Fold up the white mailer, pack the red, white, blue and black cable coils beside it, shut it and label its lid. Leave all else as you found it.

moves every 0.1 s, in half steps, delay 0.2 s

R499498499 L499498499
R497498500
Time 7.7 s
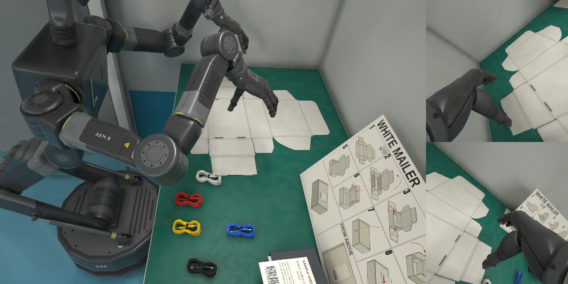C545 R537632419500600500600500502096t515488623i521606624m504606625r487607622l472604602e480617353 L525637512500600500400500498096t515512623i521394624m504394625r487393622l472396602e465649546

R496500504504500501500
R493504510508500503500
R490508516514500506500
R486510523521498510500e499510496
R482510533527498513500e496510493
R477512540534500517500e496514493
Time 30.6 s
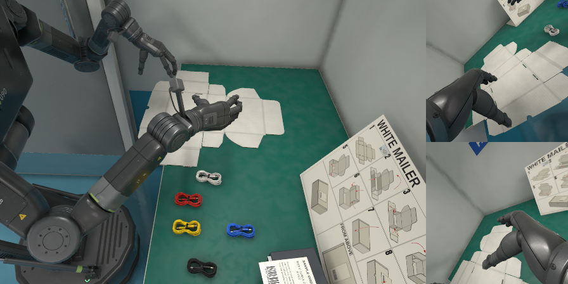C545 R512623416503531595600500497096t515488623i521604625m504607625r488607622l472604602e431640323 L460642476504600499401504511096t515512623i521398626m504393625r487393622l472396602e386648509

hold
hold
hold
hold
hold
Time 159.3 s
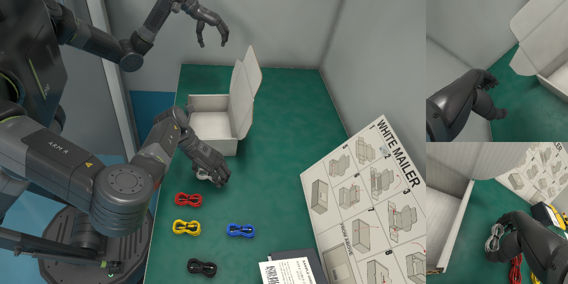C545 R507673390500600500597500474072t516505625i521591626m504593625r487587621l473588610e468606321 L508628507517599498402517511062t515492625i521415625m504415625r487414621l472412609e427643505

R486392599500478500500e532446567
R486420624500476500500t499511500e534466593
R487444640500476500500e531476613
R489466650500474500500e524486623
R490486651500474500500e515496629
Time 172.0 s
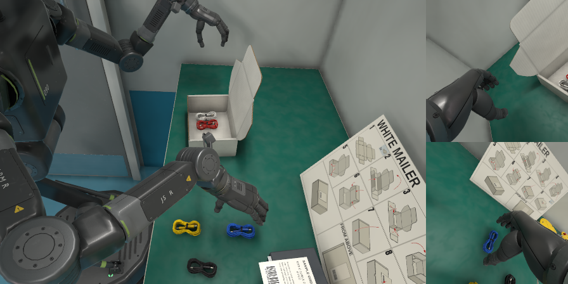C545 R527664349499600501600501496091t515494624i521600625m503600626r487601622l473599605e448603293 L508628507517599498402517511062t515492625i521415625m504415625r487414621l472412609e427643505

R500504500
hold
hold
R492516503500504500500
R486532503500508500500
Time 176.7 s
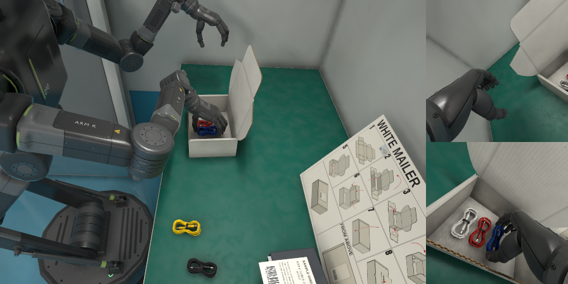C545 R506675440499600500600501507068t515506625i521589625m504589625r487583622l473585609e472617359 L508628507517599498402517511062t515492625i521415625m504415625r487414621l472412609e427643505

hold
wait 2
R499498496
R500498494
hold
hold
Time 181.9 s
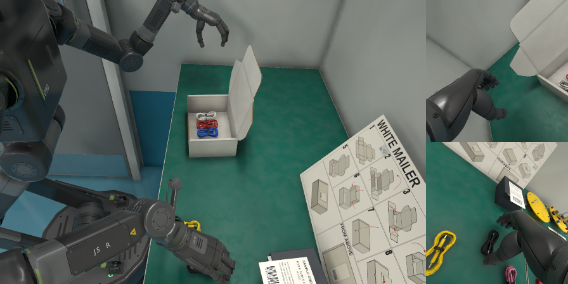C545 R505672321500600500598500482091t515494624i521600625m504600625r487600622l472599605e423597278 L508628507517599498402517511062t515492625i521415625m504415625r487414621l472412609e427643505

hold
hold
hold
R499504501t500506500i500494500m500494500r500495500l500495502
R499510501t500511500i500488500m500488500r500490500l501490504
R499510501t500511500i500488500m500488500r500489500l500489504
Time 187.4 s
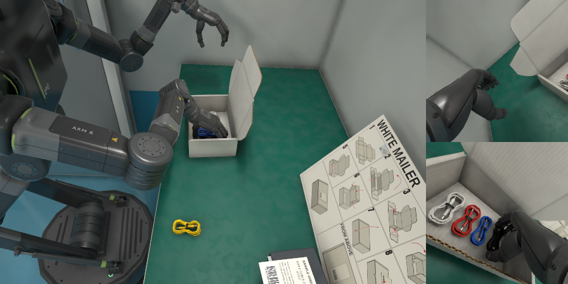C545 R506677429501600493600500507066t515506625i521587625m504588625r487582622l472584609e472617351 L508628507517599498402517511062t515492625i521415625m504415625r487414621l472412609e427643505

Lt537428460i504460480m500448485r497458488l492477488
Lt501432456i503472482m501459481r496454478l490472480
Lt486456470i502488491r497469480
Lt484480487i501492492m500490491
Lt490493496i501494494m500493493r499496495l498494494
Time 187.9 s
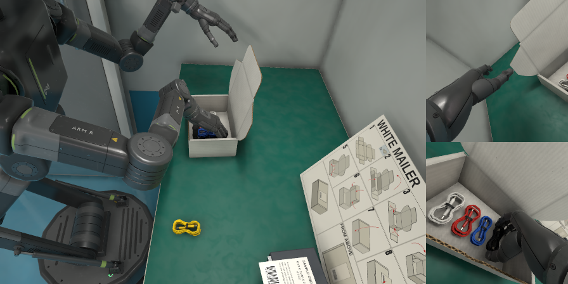C545 R506677429501600493600500507066t516506625i521587625m504588625r487582622l472584609e472617351 L508628507517599498402517511040t574418588i525366606m504360614r484371611l465391599e427643505

R499500499 L499490496r500498497
R499508499 L503452480500508497500t497498500m500497497l499497497
R499516499 L510410462499516493500t499499500r500499499
R497520497 L520400432499520490500m500499499
R499524496 L527420405499520493500t501500500
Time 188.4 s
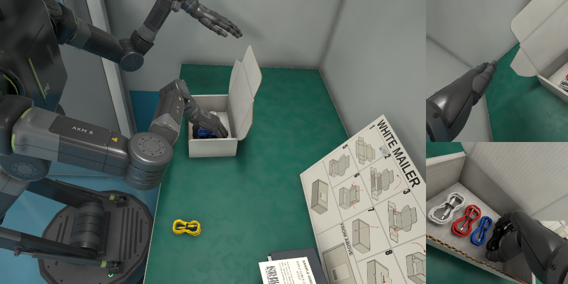C545 R506677429501600493600500507066t515506625i521587625m504587625r487582622l472584609e472617351 L508625506517598498402518512029t556396575i527357597m504348603r483356598l460378586e429641505

L537452384499520493500
Rm500496500 L543476378497520492500
L547506380499516493500
L544528388499512496500t498499500
L531548418e494524477
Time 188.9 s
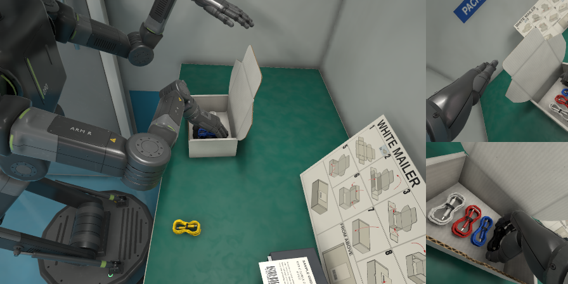C545 R507677429501600494600499507065t514506624i520585625m504587625r487582622l472584609e472618352 L515609484524597493407525528030t558397574i527357597m504347602r483355597l460377585e441632498

L516558451499504499500
L489548480499502496500t501500500
L469532491496500493500
L453520496496500490500
Rt501514500m500496500r500499500l500499500 L448518493496500487500t499500500
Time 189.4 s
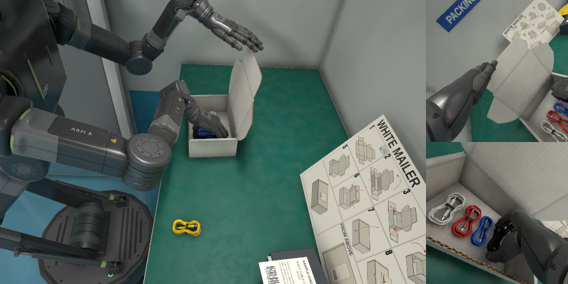C545 R507677429501600494600499507065t514506624i520585625m504587625r487582622l472584609e472618352 L521619466526596491410527534030t556396574i527356596m504347602r483355597l460377585e440638492

L445520493494500486500t498499500
L445526493494500483500
L448532490492502480500t499500500
L451540490492502477500i501505506
L456548490492500477500i501506507m500501502
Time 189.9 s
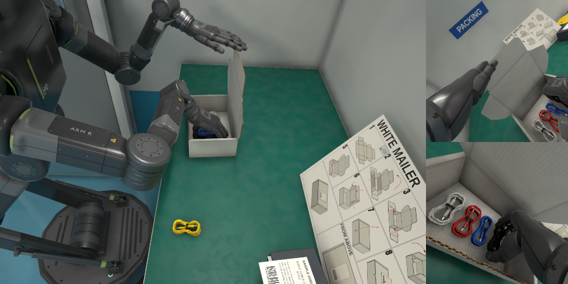C545 R507677429501600494600499507065t514506624i520585625m503587625r487581622l472583609e472618352 L509622464539591486414541531032t556396574i526352591m504346601r483355597l460377585e427650492

L462554493493500479500t500499500i501506508m500502503
L473562493493500482500i501507508
R499524496 L484570493494500486500i500507509m499505506r500502502
L497578494496500493500i499509510m499506508r500503503e419526473
L507586499497500497500i499509511e434516479
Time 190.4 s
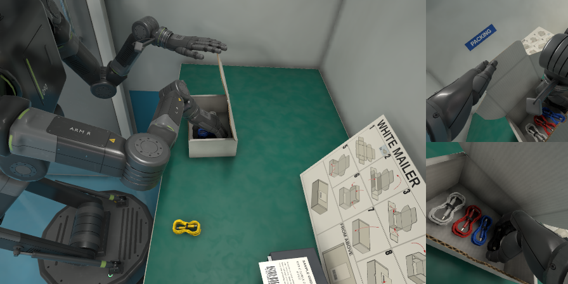C545 R506677429501600494600499507065t514507624i520586625m503587625r487581622l472583609e472618352 L498629462560577478428564527034t556396574i528352591m505343597r482353595l460377585e402664488

L517590500497500503500i499510512m498506508r500503504
L518572501i499509510m498505506r501502503
L511550514504500513500i498507508m498505505r500500501
L504536524508500523500m499503503r500499500
L506530525513500533500i498505505
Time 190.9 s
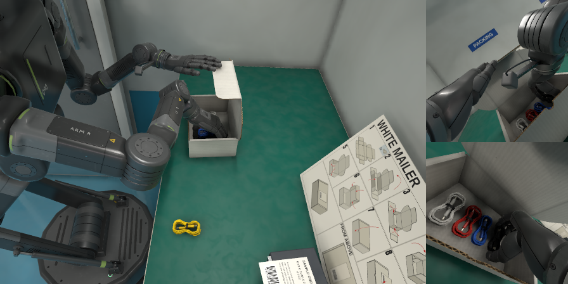C545 R507677429501600494600500507065t514506624i520586625m503587625r487581622l472583609e472618352 L498644461566570475434571524027t556396574i528359600m504348604r482356598l460377585e386668484

L508528520513498538500m497501501
L517520514513498535500i500496496m496501500r500503503
L521514510508498528500i501494494m497501500r500503503
L518508507i501494494m498501499r500500499
Li501495494m498500498r500497496
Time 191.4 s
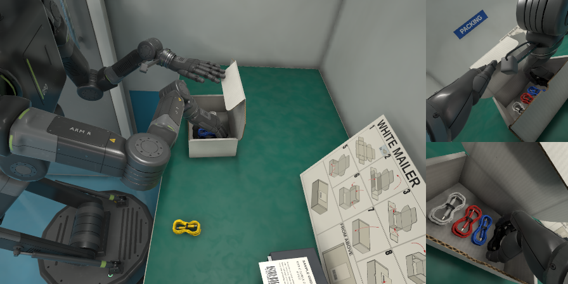C545 R506677429501600494600500507065t514506624i520586625m503587625r487581622l472583609e472618352 L499651465550585482421553530024t556396574i526365606m505349605r482356599l460377585e393666489

Lm499498496r499496494
Lm499497494r499496494
Li500499499m499496493r499496494
L494484500501500504500m499496493r499497494
L476450499503500508500m499497494r499498495e524492507
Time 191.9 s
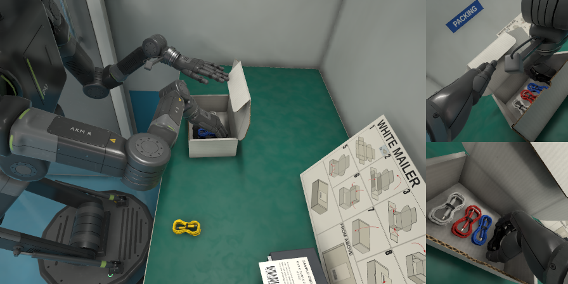C545 R506677429501600494600500507065t514506624i520586625m503587625r487581622l472583609e472618352 L500652466545588483418548531028t556396574i527357597m504348605r483357600l460377585e397665490

L459424496503500508500m501501502
L446418494r499501498
L441426503r498498495
L443436517m501501502r500501502
L466458548494498506500m500499500r500502504
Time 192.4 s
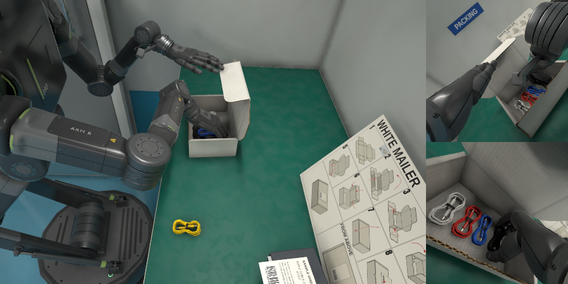C545 R507677429501600494600500507065t514506624i520586625m503587625r487581622l472583609e472618352 L493640466542590485416544531029t556396574i527356597m504346600r482355595l460377585e401663492

L498488586486494511500m500499500r501502505e499486535
L538516609473490518500r501502503e507486527
L569532609462488524500r500499500e528482517
L592542595455486528500e552476510
L606546578452484528500e568472503
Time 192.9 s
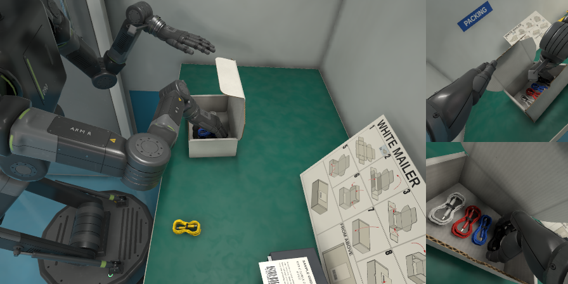C545 R506677429501600494600500507065t514506624i520586625m503587625r487581622l472583609e472618352 L487633480537590478412541525030t556396574i527356597m504346602r482356598l460377585e402660500

L602544557458484525500e568472497
L581534535469488520500r500501500
L551522514482494513500
L525510503
hold
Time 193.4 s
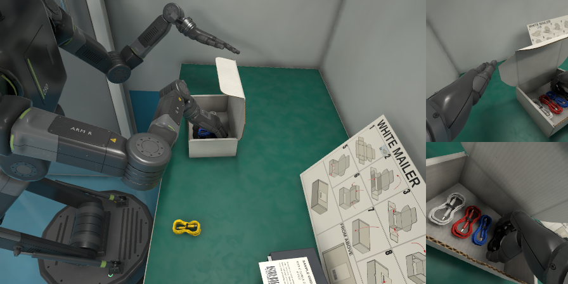C545 R507677429501600494600499507065t514506624i520585625m503587625r487581622l472583609e472618352 L508642496521584450403526502029t556396574i527356597m504346602r482355597l460377585e416653501

L501500499
hold
hold
hold
L504500499
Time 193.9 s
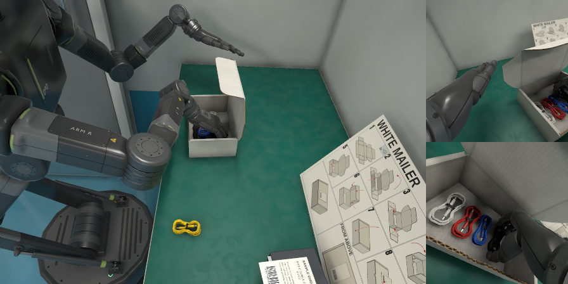C545 R507677429501600494600499507065t514506624i520585625m503587625r487581622l472583609e472618352 L511644497520582447403524500029t556396574i527356597m504346602r482356597l460377585e418652501

L507502499
hold
hold
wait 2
Lt507505503i499503504m500501501
Lt521526517i497513513m500507507r501504505l500501501
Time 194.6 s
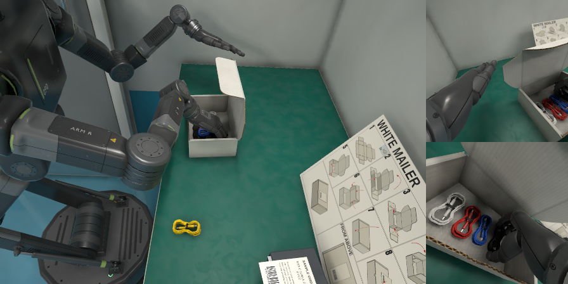C545 R507677429501600494600499507065t514506624i520585625m503587625r487581622l472583609e472618352 L512644497520582447403524500029t556396574i527356597m504346602r482356597l460377585e418652501

Lt518556535i496522520m500522517r503513513l503504505
Lt490582545i496529520m500534519r504522517l506508509
Lt444591534i497521513m500534515r504524516l510515515
Lt447563517i498516508m500523507r502520510l508512510
Lt461535501m500514502r501516507l505507506
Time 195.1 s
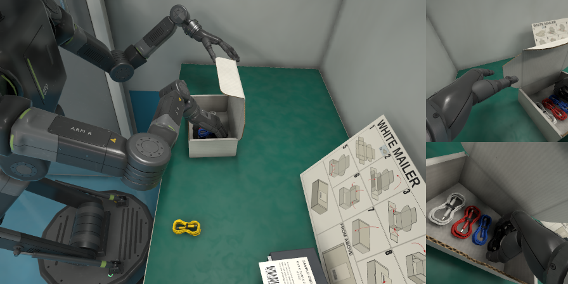C545 R507677429501600494600499507065t514506624i520585625m503587625r487581622l472583609e472618352 L512644497520582447403524500067t567461616i522384620m504374621r485373612l464383592e418652501

Lt485513497r501510504
Lt492501499i500502501m500505500r501507502l502505503
L511502500t497492500i500507501m500508500r500509501l502509505
L523508500t499486500i500512501m500513500r500513500l501511506
L528510500t500487500i500512500m500513500r500512500
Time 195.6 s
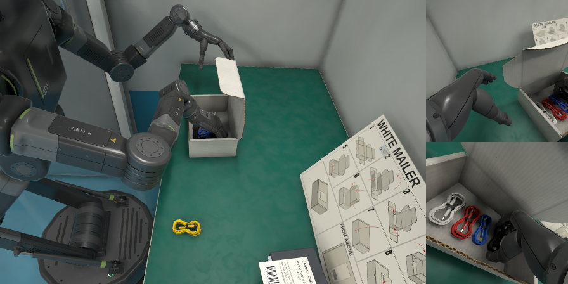C545 R507677429501600494600499507065t514506624i520585625m503587625r487581622l472583609e472618352 L512644497520582447403524500096t516509624i521395624m504395625r488394621l472395602e418652501

L528512500t499487500i500512500m500513500r500512500
L530510501500498500500t499494500i500511500m500511500r500512500l500506503
L530512501t500495500i500506500m500505500r500505500l500508503
L530512501t500499500i500501500m499500500r500505500l501510502
L530510499t500493500i500502500m500501500l500506501
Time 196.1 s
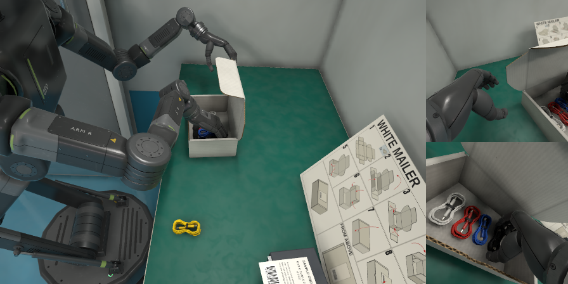C545 R507677429501600494600499507065t514506624i520585625m503587625r487581622l472583609e472618352 L518646497520582447403524500062t515491624i521414625m504414625r488413622l472407608e422650500

L520508475t500499500i500502500m500501500r500501500l500499499
L507502442t500497500r500501500l499498498
L480502435500498497500t500502500m500502500l499497498
R497524494499500501500 L456502450500496494500
L436506473499496493500
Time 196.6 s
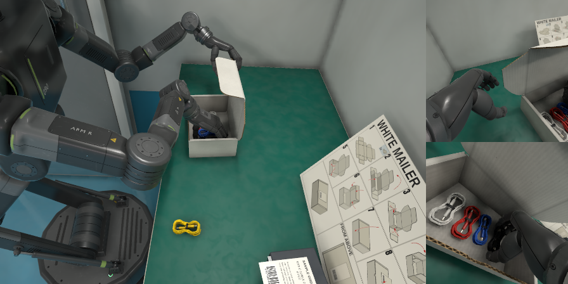C545 R507677429501600494600499507065t514506624i520585625m503587625r487581622l472583609e472618352 L522648491520582447403524500057t515488624i521417625m504415625r488416622l473416610e424650498

L428506482499494490500e429546477
L431508473499494487500e426548466
L438508458501492484500i500502500e427546455
L459498442508494489500e446530463
L477488429516496493500i501504500e467512490
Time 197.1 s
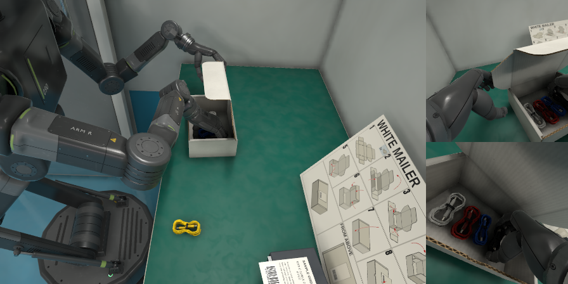C545 R507677429501600494600499507065t514506624i520585625m503587625r487581622l472583609e472618352 L507650484530580448405532494058t515489624i520414625m504417625r488416622l472415609e410661491

L501478425518498496500i501504500e499500499
L520476426514498497500i502504500e518496499
L538478431511496494500e533492496
L551486438510492493500e534490497
L561498451511490489500i501499501e528490497
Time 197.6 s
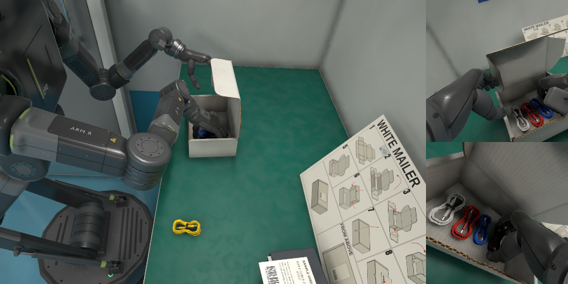C545 R507677429501600494600500507065t514506624i520585625m503587625r487581622l472583609e472618352 L505646469537583459408538494056t515489624i520419625m504417625r488416622l472415609e403664487

L567508462510488484500i501498501e523492494
L564516473511490480500i501497500e514494500
L557518480511492480500i501497500e508500494
L538512490510496484500i500497500
L520506494
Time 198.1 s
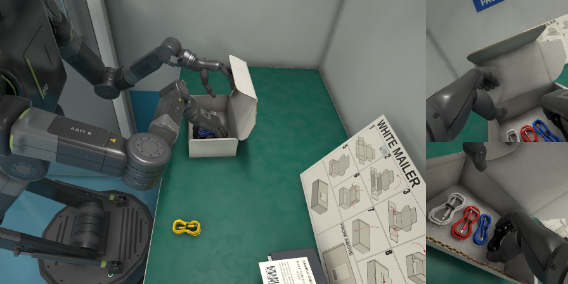C545 R507677429501600494600500507065t514506624i520586625m503587625r487581622l472583609e472618352 L519647460550581470414549490056t515489624i522419626m504418625r488416622l472415609e410662486

Li499499500m500498501
hold
Li499498500m500497501r500499500
R497520494t501508500i500496500m501497500 L490498501497502506500t500504500i499494500m500493501r500495500l500496500
R497512494t500501500i500499500m500499500 L456490507492506514500t500510500i499487499m501485500r500489500l501494499
R497504494t500499500i500501500m500501500r500501500l500501500 L426486523487510521500t500515500i500481498m501478499r500486500l501491498
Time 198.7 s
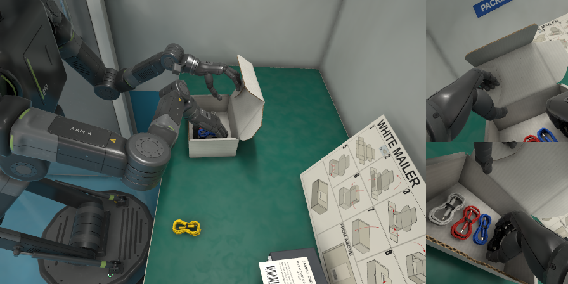C545 R507677429501600494600500507065t514506624i520586625m503587625r487581622l472583609e472618352 L522648459555579473417554491056t515489624i521418626m504419625r488417622l472415609e410662485

R497498494t500498500i500502500m500502500r500502500l500502500 L409490545486514523500t500514500i500485499m501477498r500488500l500491497
R499492496t500498500i499503500m500502500r500503500l500503500 L404494559486514520500i500487499m500487499r500492500l500493497
R499484499t500497500i499503500m500503500r500504500l500503500 L395498554489512517500i500492499m499501500l499495498
R499466499t500497500i500503500m500503500l500503500e507478499 L397500535493510510500i501497499m499507501r500499500
R500440497i500502500e511466497 L409500514497506506500i501505501
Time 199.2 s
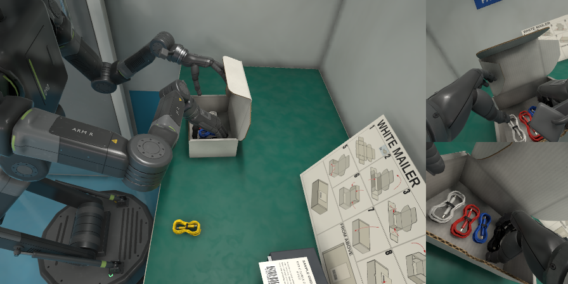C545 R506677429500600493600500507069t514504624i520588625m503589625r487583622l472585609e472618351 L507646465541583462409542493096t515506624i520397624m505393624r487401622l472403606e402661496

R497418494i501502500r500507500l501503500e513458493 L434498501i500506501
R484412490r500507500l501504499e511458489 L465498496i500505501
R473416476t501500500 L487498482508504508500
R469428452l499504499 L497498455527508521500
R475438426506498500500 L501496428544512533500e619476500
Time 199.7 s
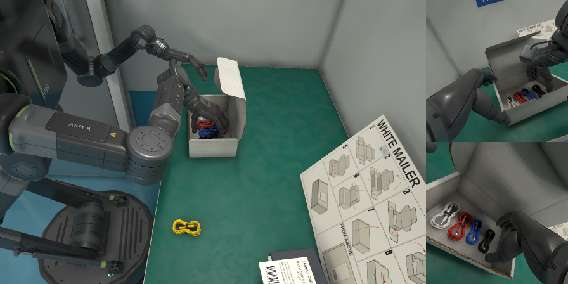C545 R506663428501600493600500507075t514501624i521591625m503592625r487590622l473590609e475610350 L488646470536583458407537495092t515507624i521399625m504399625r487400622l472400605e386661503

R487450402524494499500m501500500 L510498417554514537500
R504462391542490500500 L523504418555514538500
R519474385555486499500e415508308 L540516432555514538500
R531480393561484499500e393504319 L551524452548514534500
R544486400565482497500e381500344 L558532479534510525500
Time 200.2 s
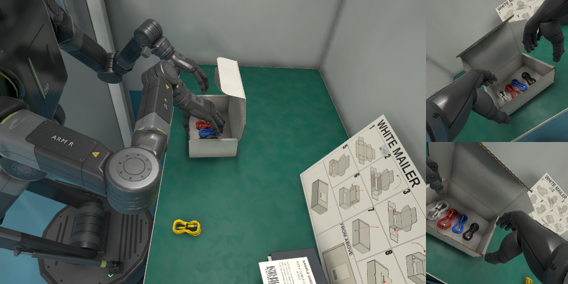C545 R501649411501600507599498510075t515501624i521592625m504592625r487592622l472594607e470606325 L489648456511598486402513513092t515507624i521400625m504399625r487400622l472400605e413655501

R555490414562484497500 L555536499520506514500
R562496438557486497500 L542540509508502506500
R565502463548488497500 L533538510
R564504479542490497500 L525540511
R555504490534494497500 L518552507
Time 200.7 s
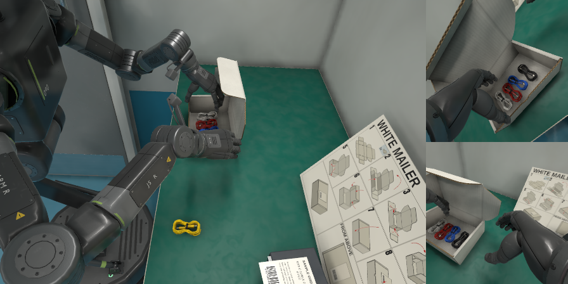C545 R512645391498584554597488521075t515501624i521592625m504592625r487592622l472594607e447606293 L501656451491599513403489520092t515507624i521400625m504399625r487400622l472400605e431646494

R541502499525496497500 L511562503
R520502503516498499500 L507570501
R506498503 L506566503
L501552504
L500536503
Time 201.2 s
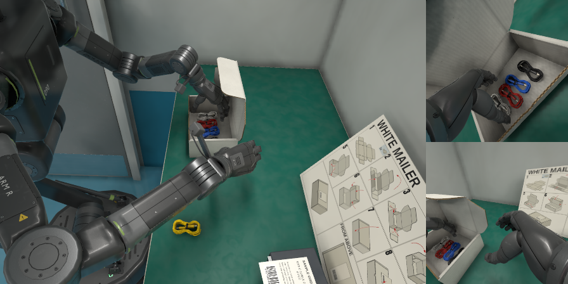C545 R524646388496567574596481523075t515501624i521592625m504592625r487592622l472594607e447609294 L506669452492599513403489520092t515507624i521400625m504399625r487400622l472400605e428649493

L499528501
L497528500
hold
L496526504i501498500
Li502497500m501500500
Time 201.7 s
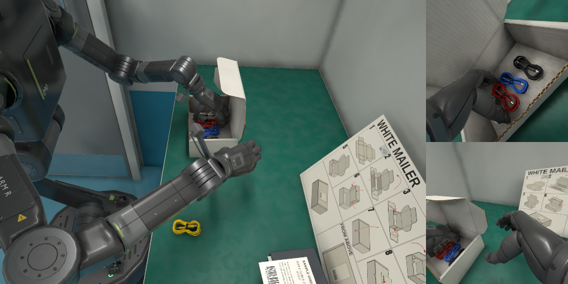C545 R524645388496566575596480522075t515501624i521592625m504592625r487592622l472594607e447609294 L507676452495599512402493520091t515507624i520402625m504400625r487400622l472400605e425652493

hold
hold
Li503496499
hold
R507502504
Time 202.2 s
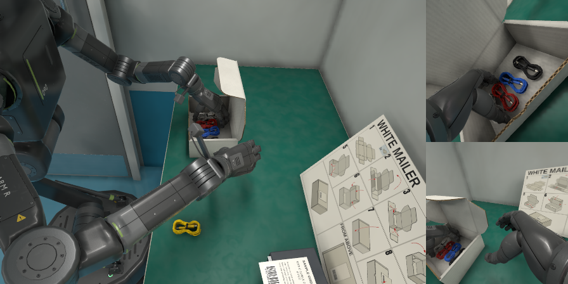C545 R524646388496566575596481522075t515501624i521592625m504592625r487592622l472594607e447610294 L507677452497599511402495520091t515507624i520402626m504399625r487400622l472400605e424652494

R508504506 Li503496499
Lm500501500
Li503495499
hold
hold
R517506503t500505500i500493500m500495500r500496500l500497501
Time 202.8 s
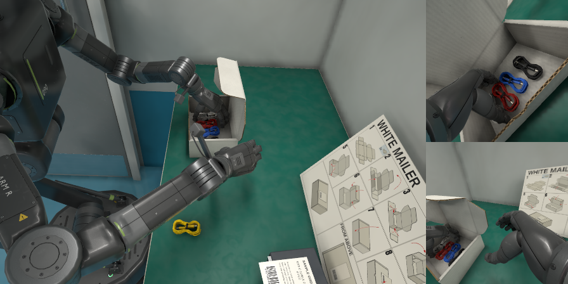C545 R524646389496566575596481522075t515501624i521592625m504592625r487592622l472594607e447610295 L507677452497599511402495520091t515507624i521401625m504400625r487400622l472400605e424652494

R533510504500502500500l500491502 Li503495499
R541512504t500505500i500493500m500495500r500496500 Li503495499
R538512510t500505500m500495500r500496500 Li504494499m499501501
R521510535499502501500t500505500r500496500e527492524 Lm499500501
R499504561497502500500i500497500m500499500r500496500e531478523
R474500557496502496500t500501500i500499500m500499500r500498500 Lm500499501
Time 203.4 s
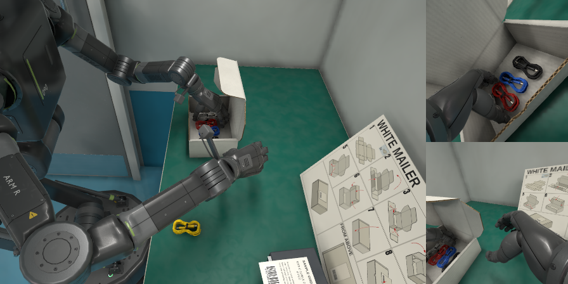C545 R530648390497566575596480522063t515507624i521584625m504586625r487587622l472585609e450613298 L507677452497599511402495520091t515507624i521401626m504400625r487400622l472400605e424652494

R455502537493504493500t500501500e492506494 Li500499500
R443502517490506490500e467536482 Li499500500m501497501
R435504508486508486500 Li499501500
R429506514480512480500 Li499500499m500497502
R431506530475518475500 Li499499499m501496502
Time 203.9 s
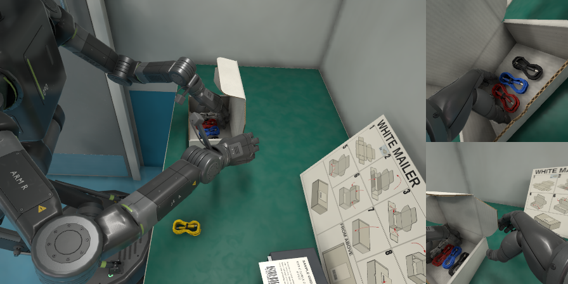C545 R524649399501570572595478520057t515511624i521582625m504584625r487584622l472585609e451613299 L507677452497599512402494520093t515507624i523396625m504402624r487400622l472400605e424652493

R441500548472522475500i501499501 Li498498498
R459488564473520482500i501498501 Li498498498m501495502
R480478574477516489500 Li498498498m501494502
R500474579484512493500i502497500 Li499498497
R515478578487510493500e554514588 Li500496496m501494501
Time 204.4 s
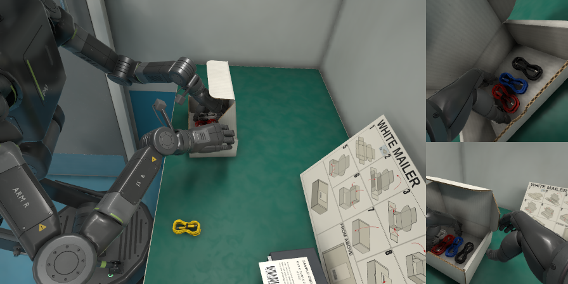C545 R510650405524580555593465512058t515511624i520584626m504583625r487584622l472585609e446629304 L507677452497599512402494520092t515507624i522398625m503402625r487400622l472400605e424652493

R532484575489510492500 Lm501493501
R547492567489510489500i501501500 Li501500500
R557504557490510484500i501502500 Li500504503
R561512547492510480500i501503500 Lm501493501
R558518535490508479500
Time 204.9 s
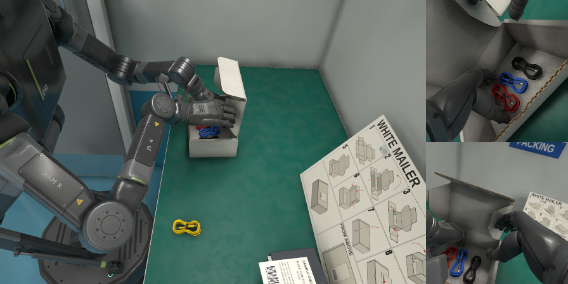C545 R514645422535583543591459506056t515511624i521580626m504583625r487584622l472585609e457634324 L507677452497599512402494520094t515507624i521395622m504401625r487400622l472400605e424652493

R544516524492506480500i500503500e507504535 Li500502501
R525510511m500501500e506500517 Lm501493502
Ri499501500 Li500503501
Li500503501
R504502501 Lm500494501
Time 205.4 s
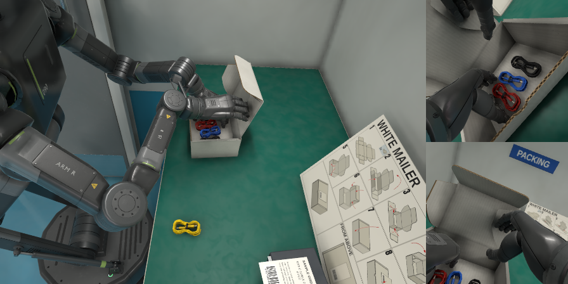C545 R525648429550579535584446503056t515511624i522583625m504582625r487584622l472585609e460636335 L507677452497599512402495520093t515507624i521398625m504399625r487400622l472400605e424652493

R501502501t500502500i500498500m500498500r500498500l500498500 Lm500495501
R475494491503496511500t500504500m500499500r500497500
R441488477507492521500t500508500i500496500m500498500 Li500500499
R422488450511488525500t500512499i500494500m500497500e477490424
R419496431511486523500t500499500i499500500m500499500 L496518501
